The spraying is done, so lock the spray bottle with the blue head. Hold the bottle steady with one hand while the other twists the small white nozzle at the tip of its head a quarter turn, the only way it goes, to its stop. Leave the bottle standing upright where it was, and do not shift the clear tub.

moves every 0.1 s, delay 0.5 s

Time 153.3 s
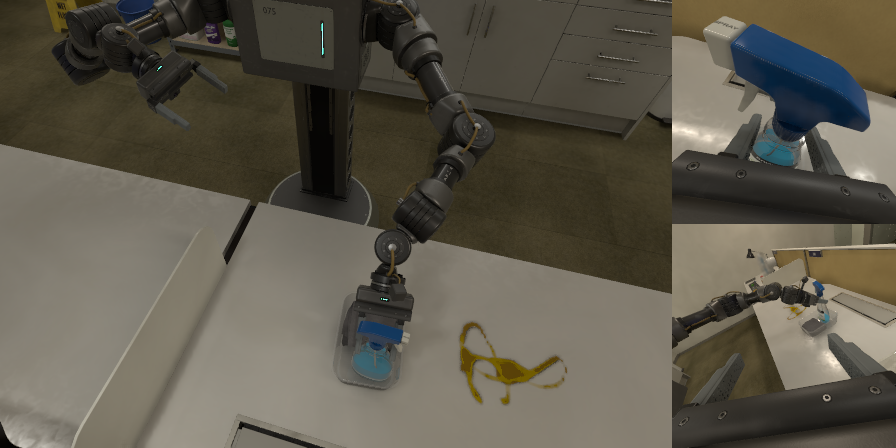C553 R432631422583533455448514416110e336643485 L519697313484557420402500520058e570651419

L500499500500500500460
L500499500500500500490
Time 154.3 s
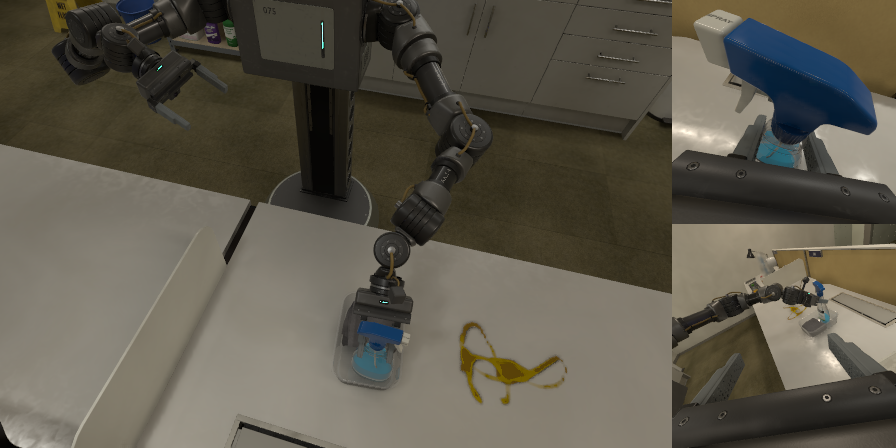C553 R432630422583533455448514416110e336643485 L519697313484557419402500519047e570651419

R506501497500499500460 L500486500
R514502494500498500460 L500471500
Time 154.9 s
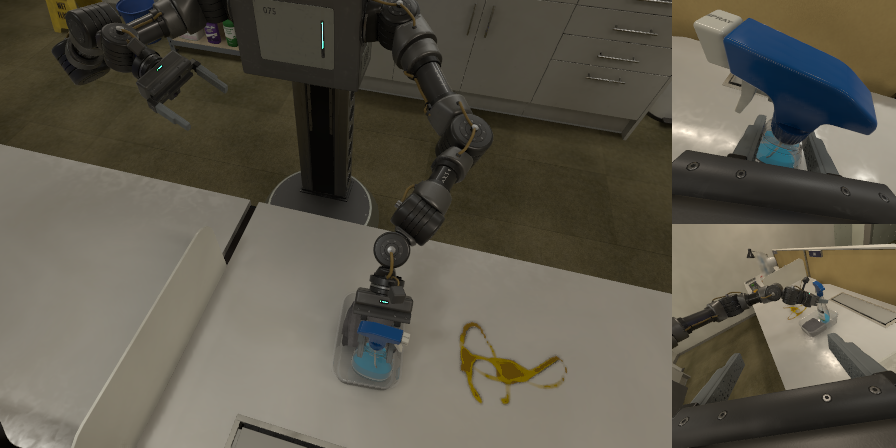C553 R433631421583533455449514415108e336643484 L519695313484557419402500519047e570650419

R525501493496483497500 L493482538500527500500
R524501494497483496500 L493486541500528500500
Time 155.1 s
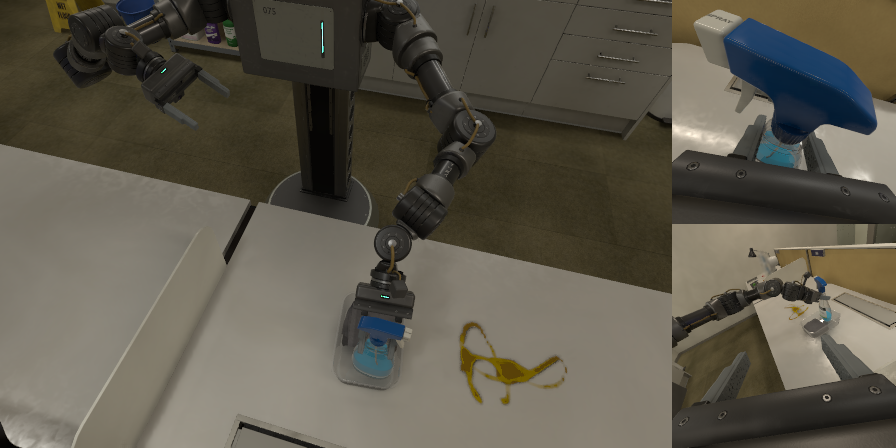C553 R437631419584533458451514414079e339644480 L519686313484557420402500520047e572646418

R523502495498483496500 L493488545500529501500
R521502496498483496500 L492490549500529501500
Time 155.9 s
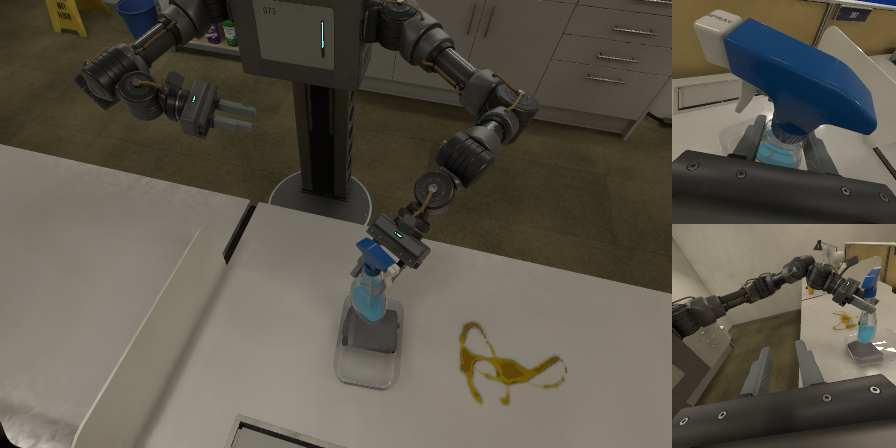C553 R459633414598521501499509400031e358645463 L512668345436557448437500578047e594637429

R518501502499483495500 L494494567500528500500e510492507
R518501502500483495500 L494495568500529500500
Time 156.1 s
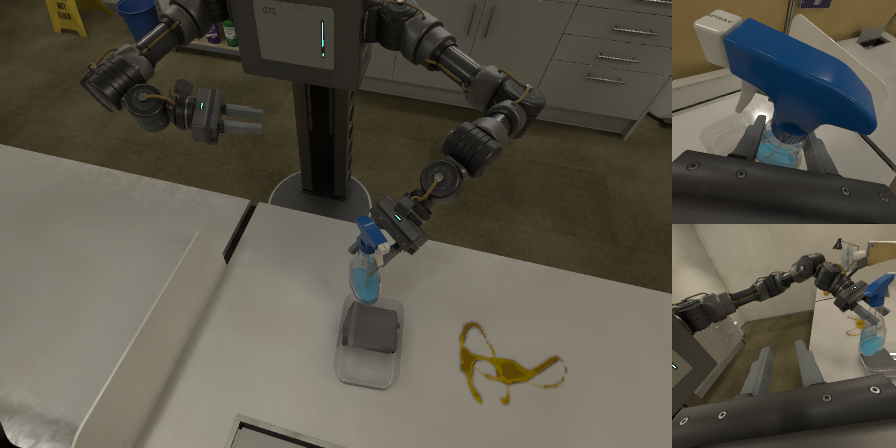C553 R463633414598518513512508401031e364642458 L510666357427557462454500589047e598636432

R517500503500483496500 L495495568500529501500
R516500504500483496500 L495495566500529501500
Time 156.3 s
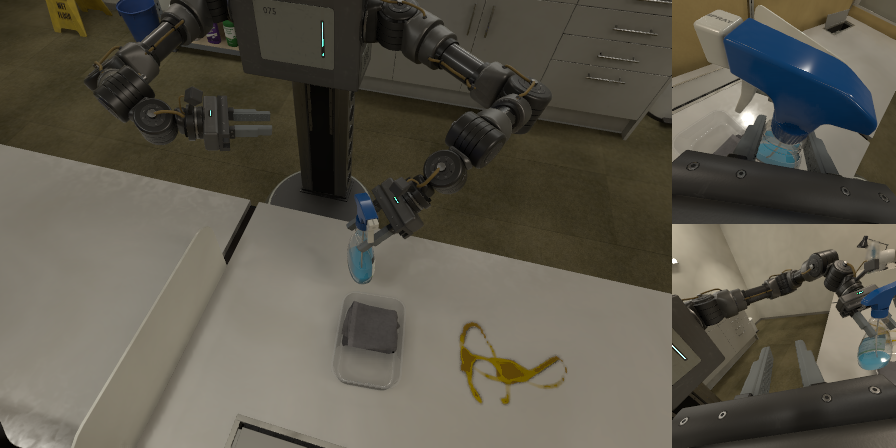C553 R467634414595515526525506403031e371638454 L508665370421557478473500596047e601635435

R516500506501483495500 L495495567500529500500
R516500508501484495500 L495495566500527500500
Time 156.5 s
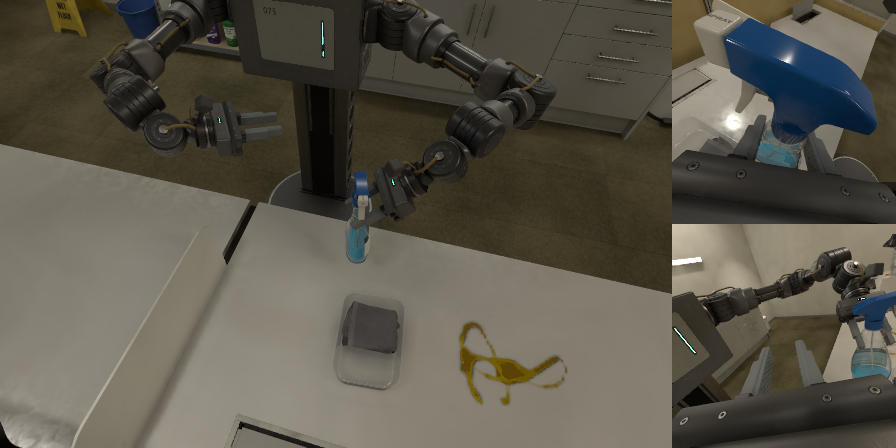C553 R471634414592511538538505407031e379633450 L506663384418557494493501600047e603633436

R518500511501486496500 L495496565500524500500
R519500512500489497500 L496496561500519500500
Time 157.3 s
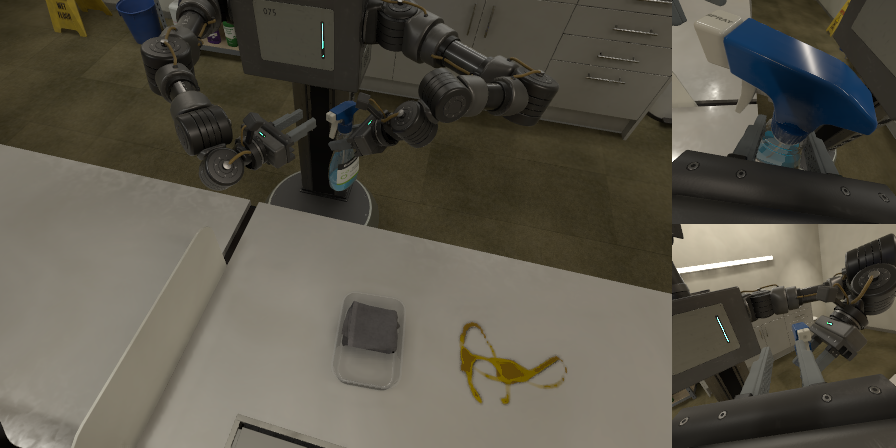C553 R486635421569501572572499431031e411622444 L500660437432557546557501582047e603632436

R501500502500500500495
R506500507
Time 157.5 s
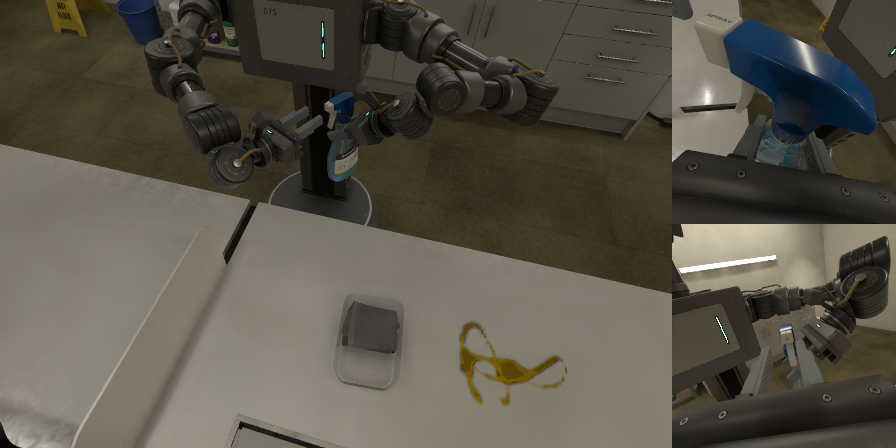C553 R488635422569501573573500431031e411622444 L499660441433557548558501581047e604632437

R511500512
R514500514500500501500
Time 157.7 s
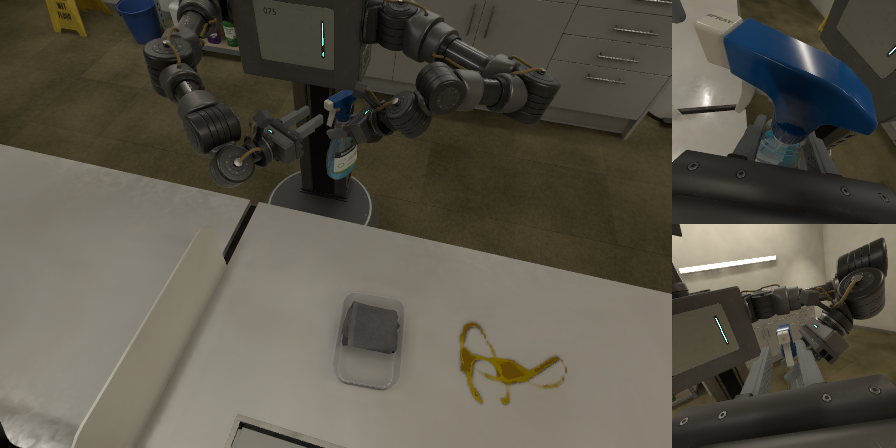C553 R488635422569501572572500431031e411622444 L499660441433557548558501581047e604632437

R514500514500499501500
R512500512
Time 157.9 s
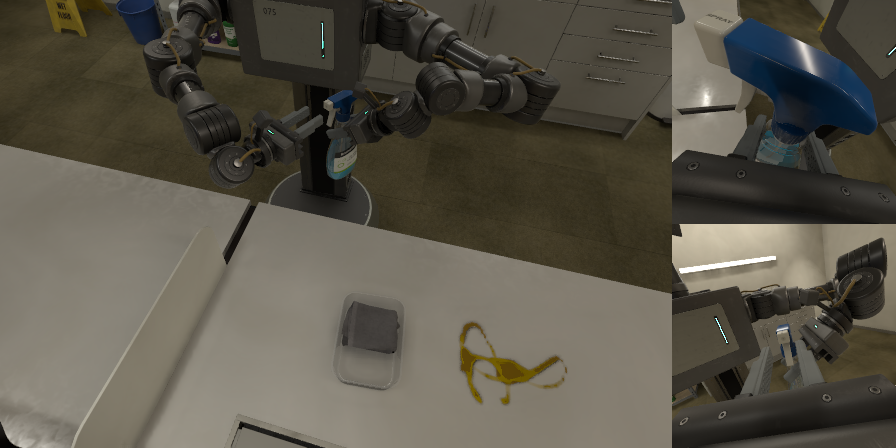C553 R488635423569501572572500431026e410622444 L499660441433556548558501581047e604632437

R509500510
R504500505
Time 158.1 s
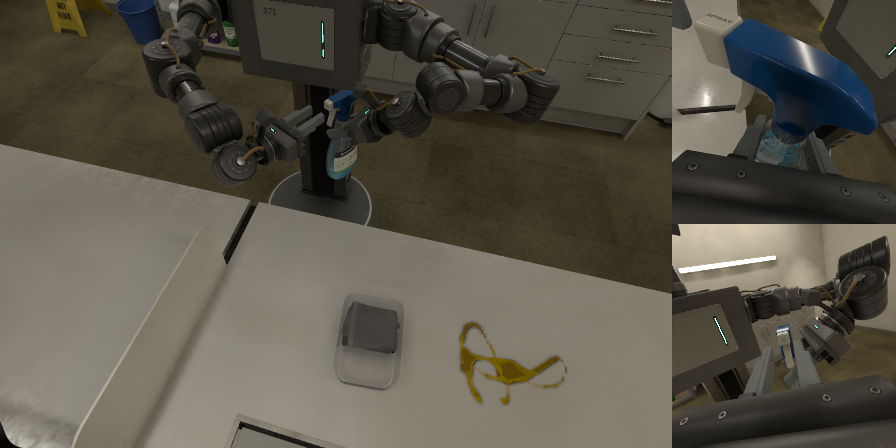C553 R490635425569501572572500431026e410623444 L499660441433556548559501581047e604632437

hold
hold
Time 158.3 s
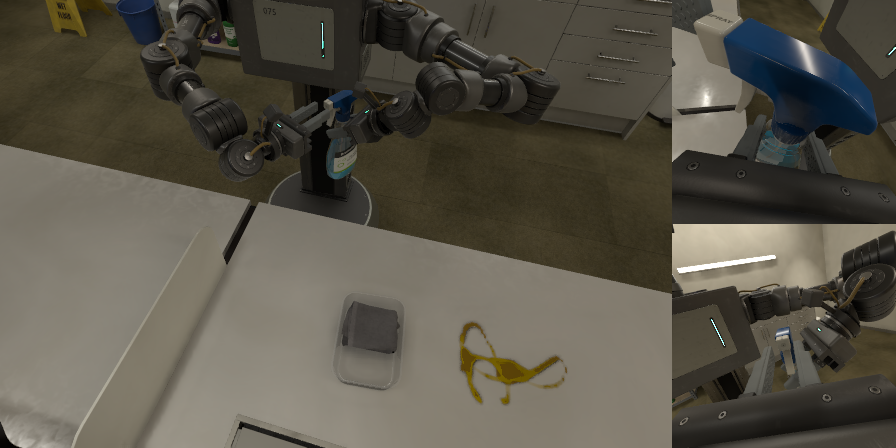C553 R493635428569501573573500431026e409624444 L499660441433556548559501581047e604632437

R500500500500500500474
hold
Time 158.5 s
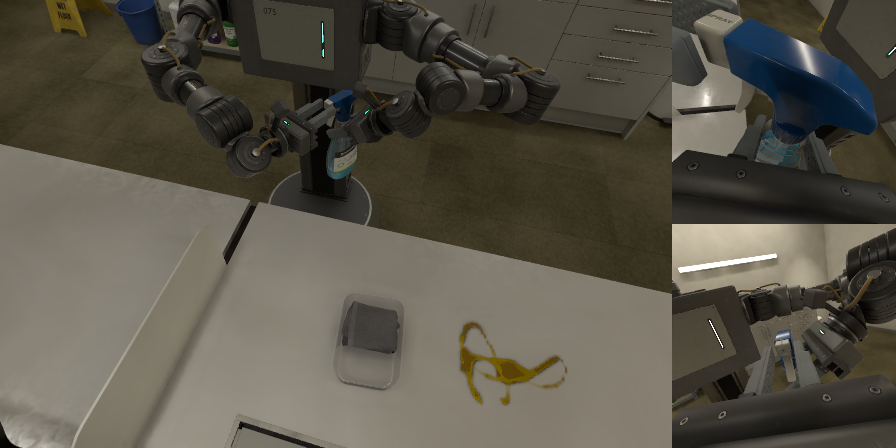C553 R495635430568502573573500432026e409625444 L499660441433556548559501581047e604632437

hold
hold
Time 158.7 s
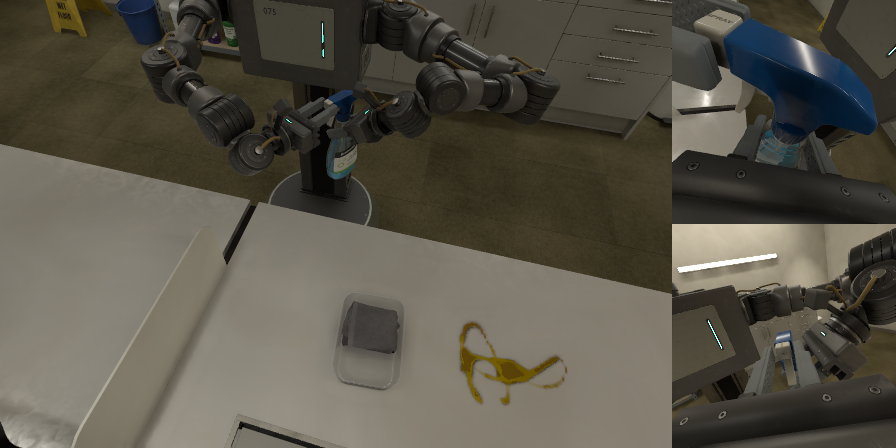C553 R495635431568502573573500432026e409625444 L499660441433556548559501581047e604632437

hold
hold
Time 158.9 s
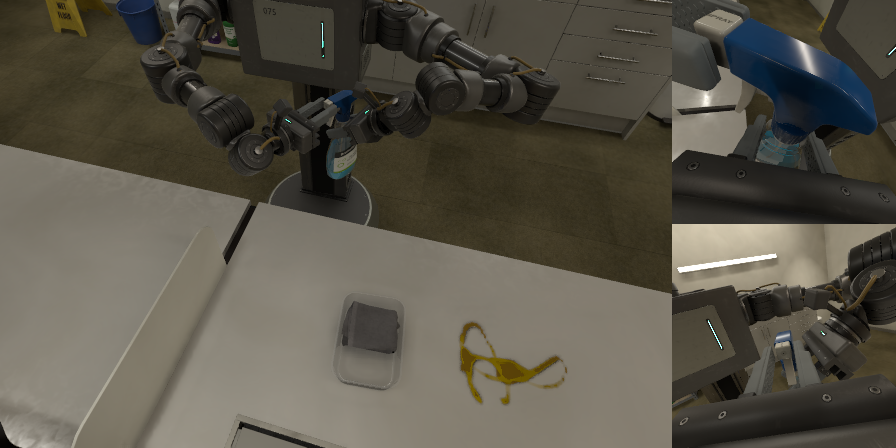C553 R495635431568502573573500432026e409625444 L499660441433556548559501581047e604632437

hold
hold
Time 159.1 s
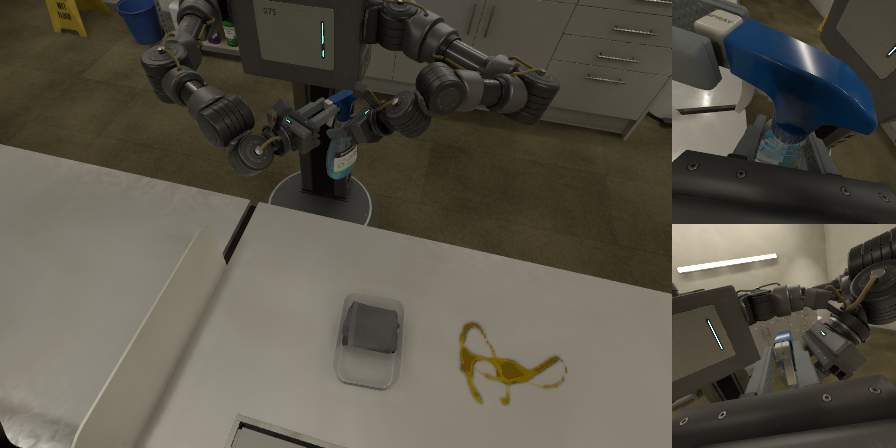C553 R495635431568502573573500432017e409625444 L499660441433556548558501581047e604632437

R500499500507501506500
R500500500515501514500
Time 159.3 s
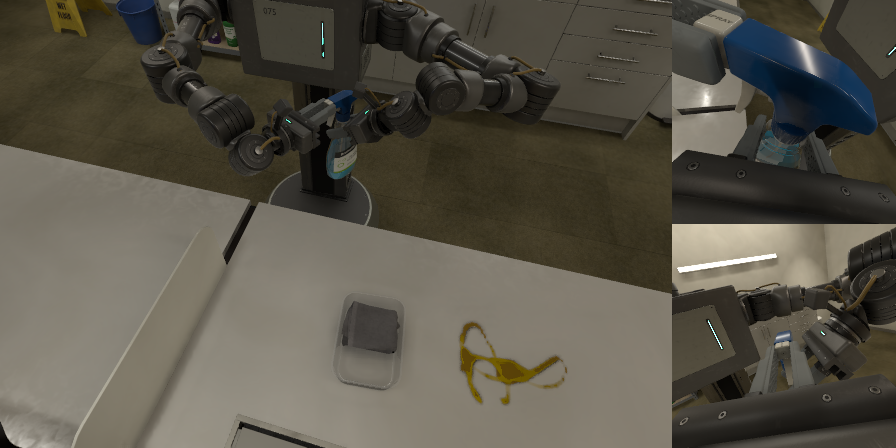C553 R495635431568502573573500432017e409625444 L499660441433556548559501581047e604632437

R500500500524501523500
R500500500530501529500
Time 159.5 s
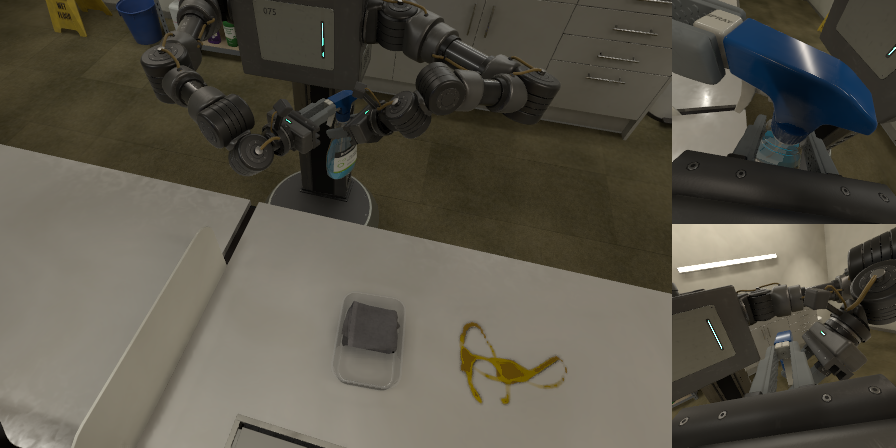C553 R495635431568502573573500432017e409625444 L499660441433556548559501581047e604632437

R500500500533501532500e518489500
R500500500534501533500e515491500
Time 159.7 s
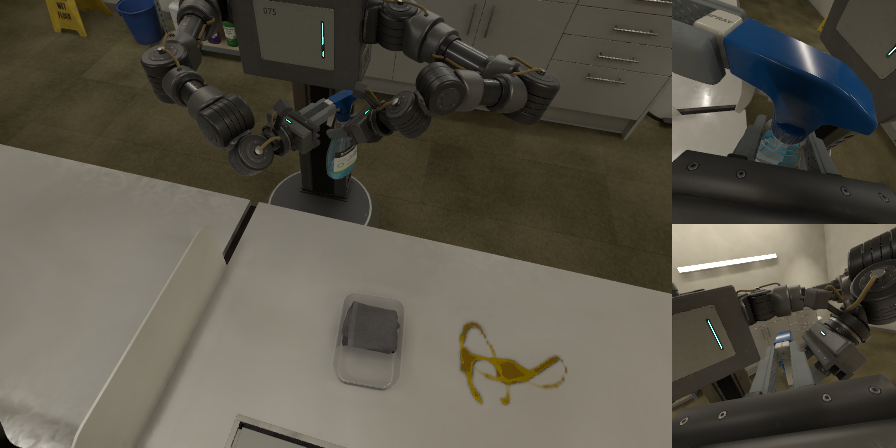C553 R495635431568501573573505432017e409625444 L499660441433556548559501581047e604632437

R501500500533500533500e508495500
R500500500532500532500e501498500
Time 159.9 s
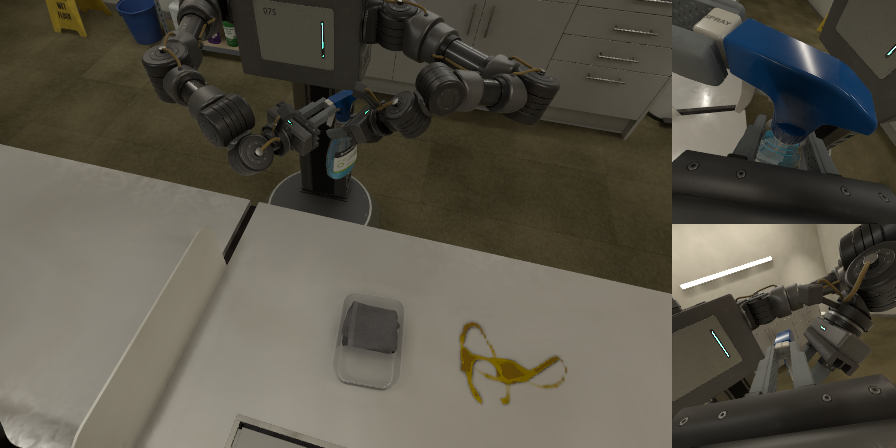C553 R495635431568501573570528434017e411624444 L499660441433556548559501581047e604632437

R500500500529501529500e499500499
R500500500525501525500
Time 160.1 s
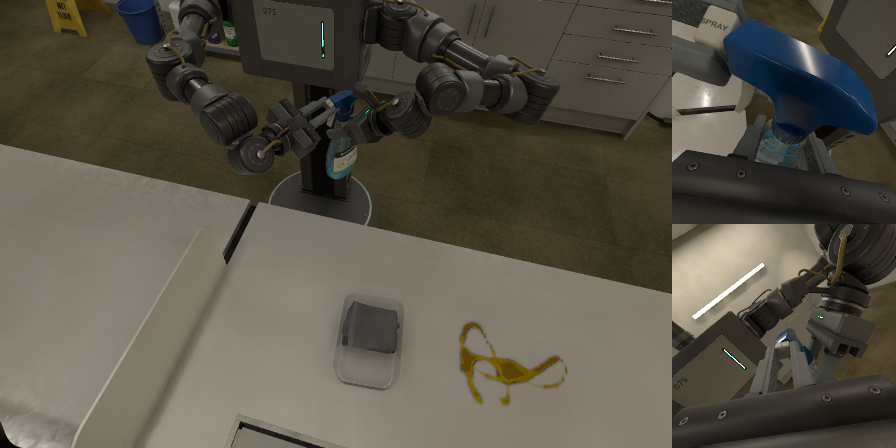C553 R495635431569501573559559444017e414622444 L499660441433556548559501581047e604632437

R500501500519500519500e502499500
R500500500513500514500
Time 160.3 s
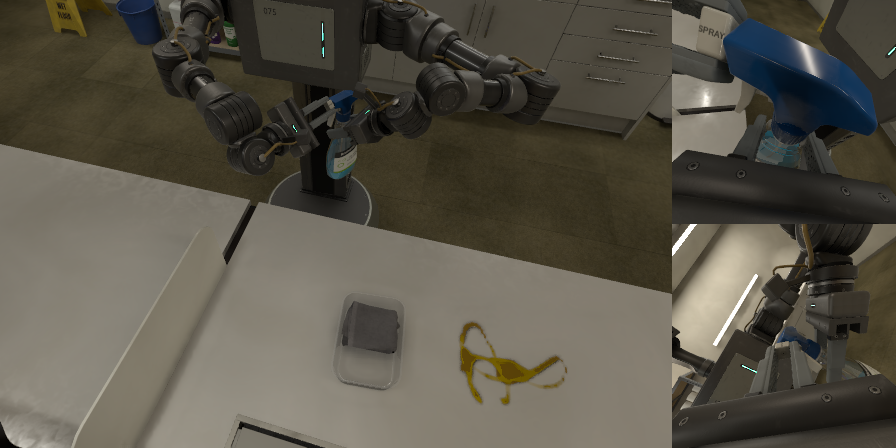C553 R496635431568500573540583462017e416621444 L499660441432556548558501581047e604632437

R500501501507500508500
Re499500500
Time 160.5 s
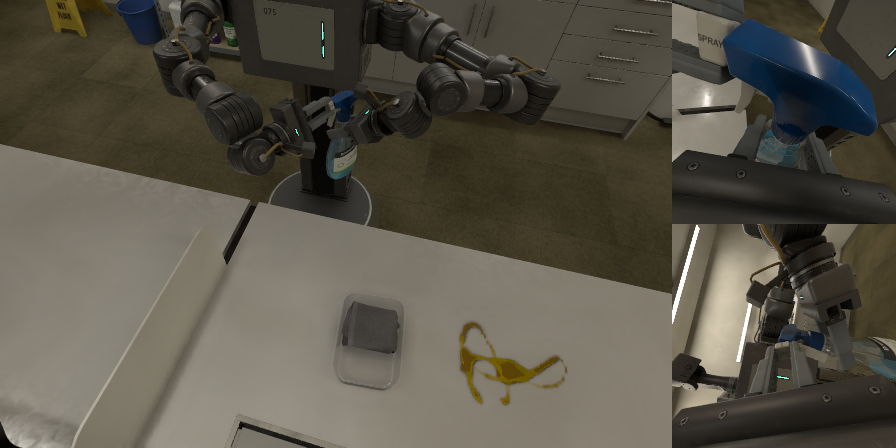C553 R495635431569500573520596481017e416621444 L499660441432556548558501581047e604632437

hold
hold
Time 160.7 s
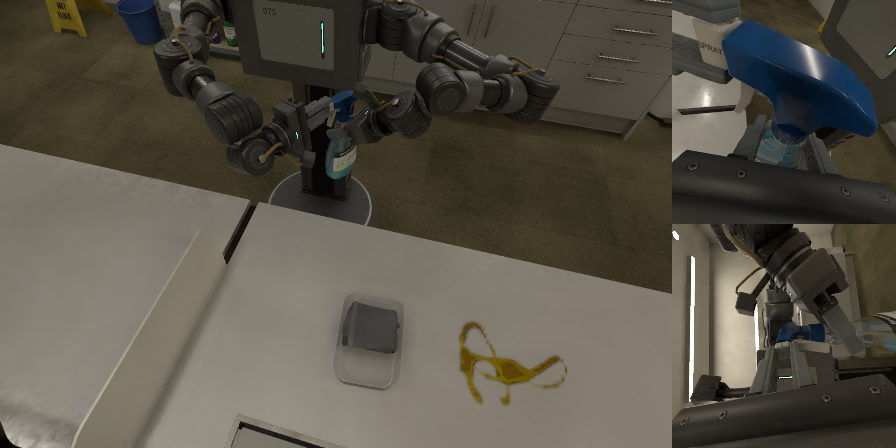C553 R495635431569500573505600495017e417621444 L499660441432556548558501581047e604632437

R500500500499500501510
hold
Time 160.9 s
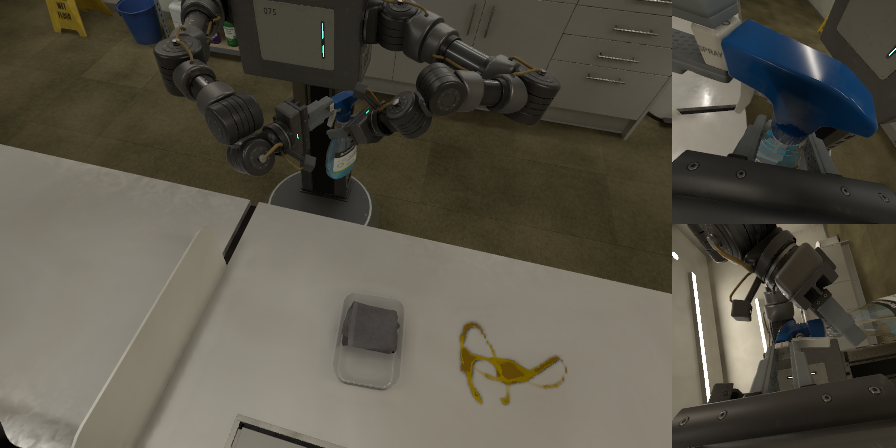C553 R495635431569500573498600501017e417621444 L499660441432556548558501581047e604632437

hold
hold
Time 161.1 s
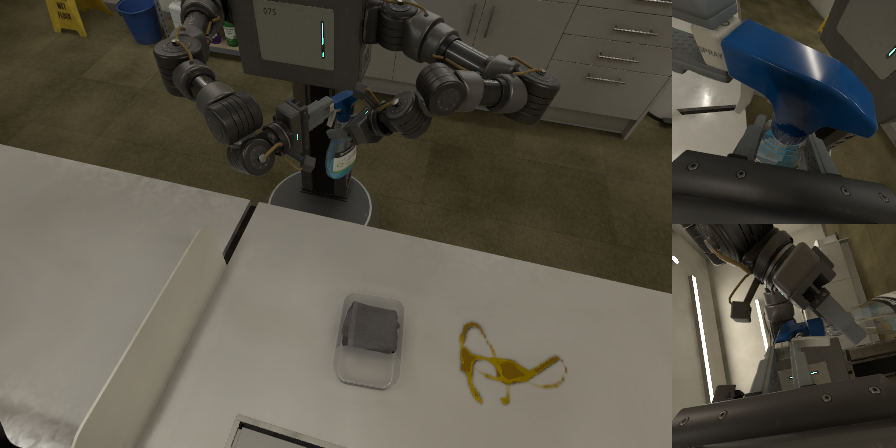C553 R495635431569500573498600502017e416621444 L499660441432556548558501581047e604632437

R498500500
R490500491
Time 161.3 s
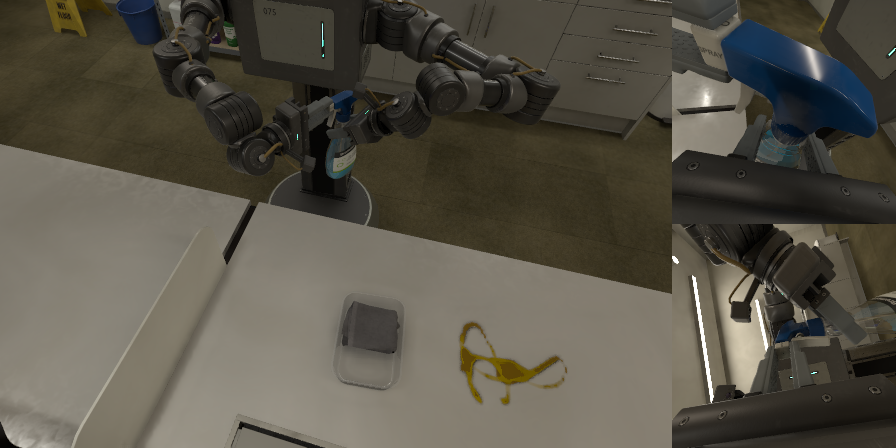C553 R495635431569501572497600502019e416621444 L499660441432556548558501581047e604632437

R480499481e493496501
R470499472e490500500
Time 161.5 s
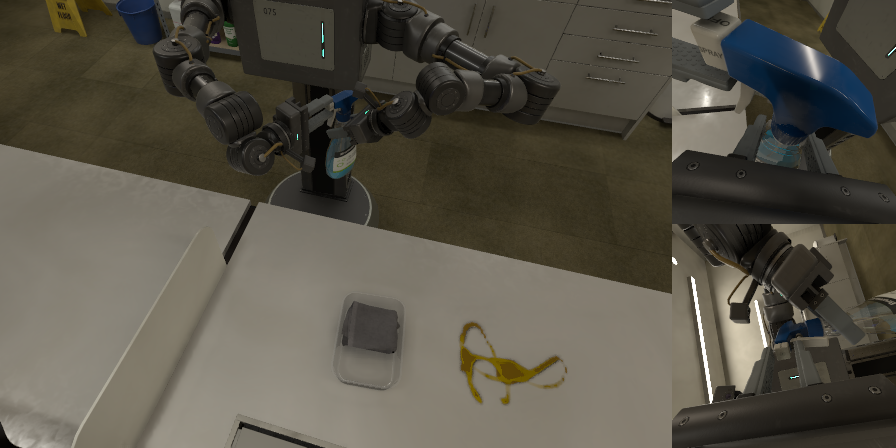C553 R496635431569501572497600501027e416621444 L499660441433556548559501581047e604632437

R464499467500500499540e496506500 L500500498
R468500470500500500540e502510499 L501500487500499499500
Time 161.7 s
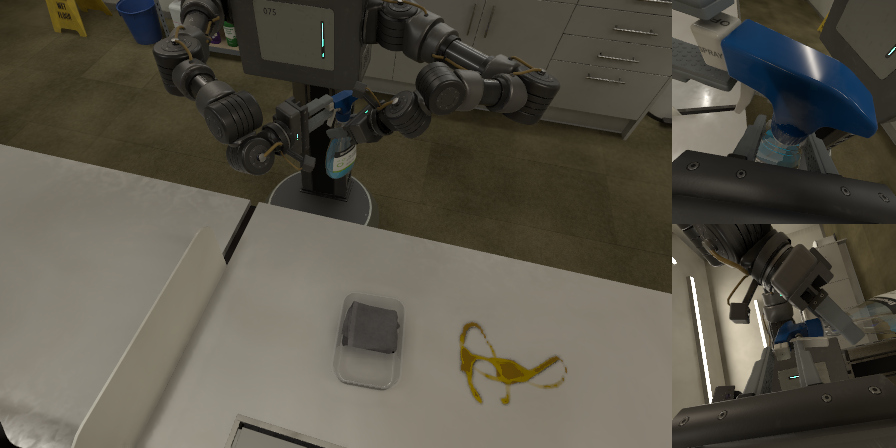C553 R495635431569501573497600501027e416621444 L499660441433556548559501581047e604632437

R476500478500500500540e507511498 L502501473500497499500
R488500488501500500540e506509499 L503502457500492500500
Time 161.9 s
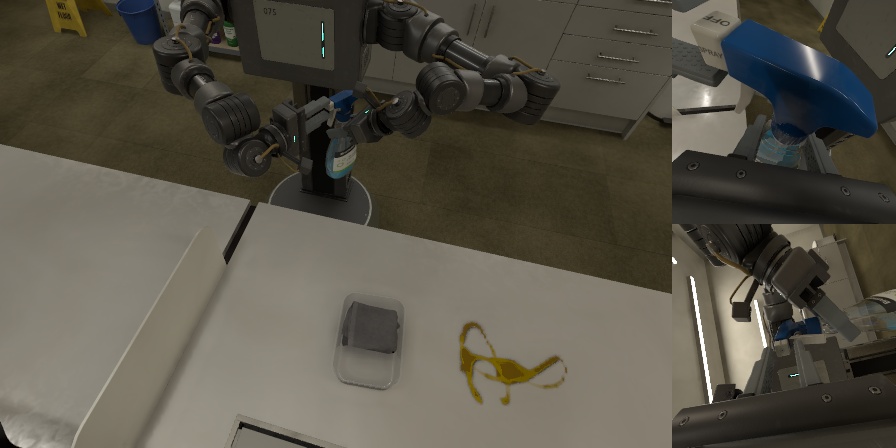C553 R492635426569502573497600501027e415620444 L499660441433556548559501581047e604632437

R496500496501500500540 L504503446500486500500
R500500500500500499540 L504503441499479500500
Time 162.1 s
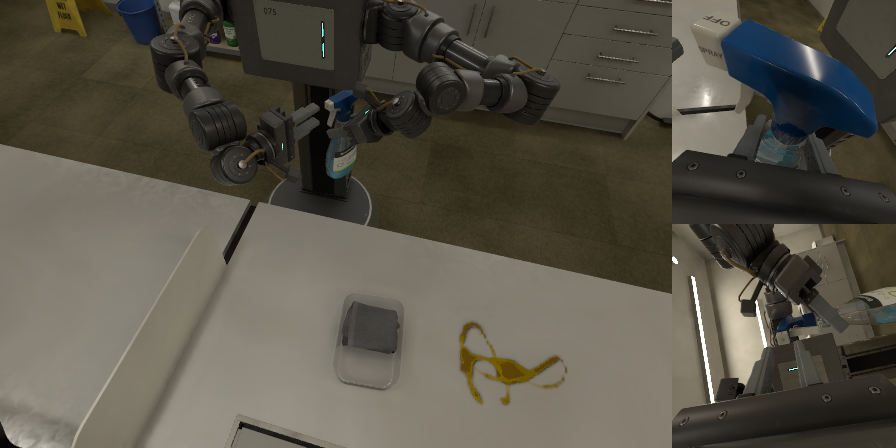C553 R484634419569501573497600501027e414620444 L499660441433556548559501581047e604632437

R500500501500500499529 L504503438499475499500
R500499501500500500500 L505503438500473499500
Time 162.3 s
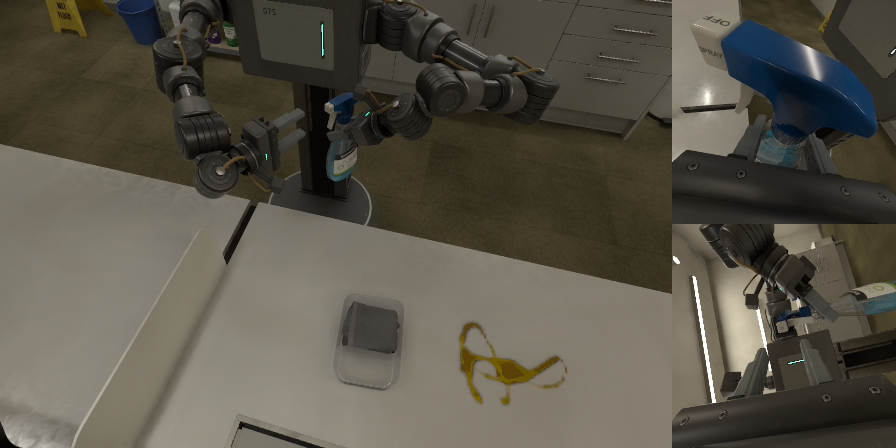C553 R479635414569502573497600501056e415623444 L499660436432557547557501582047e603631436

L504504436500472500500
R500500500 L504505435500472500500
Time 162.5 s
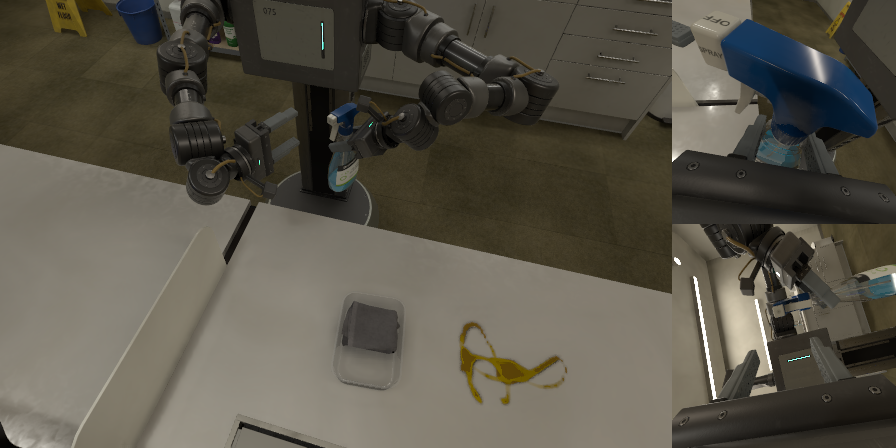C553 R478635412569501573497600501081e416624444 L501661425428557540549500587047e602631435

L505504435500473500500
L506505436500473500500
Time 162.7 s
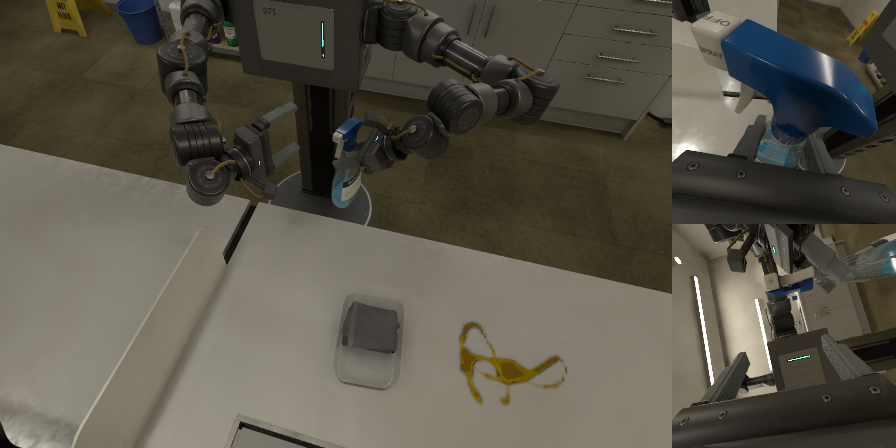C553 R478635413569501573497600501109e416624444 L502662411422557527533501594047e603632436

L506505436499472500500
L506505437499472499500
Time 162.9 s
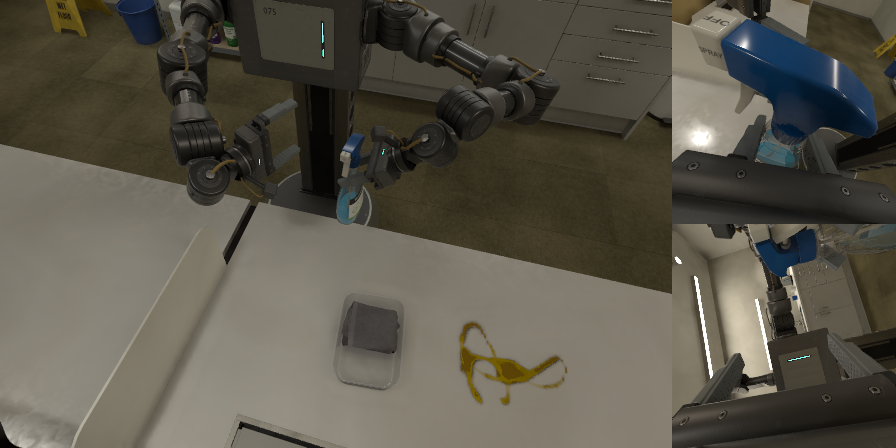C553 R478634413569501573497600501110e416624444 L504663398419557511514500599047e604633437

L506505438500472499500
L506506440500472500500e484502489
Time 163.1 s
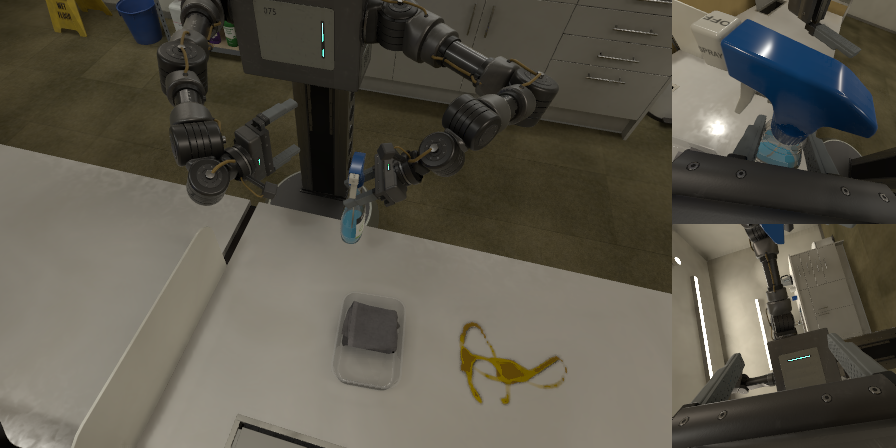C553 R478635412569501573497600501110e416624444 L506664384418557495494500600047e602634436

L507507444500472500500
L507507447500472500500
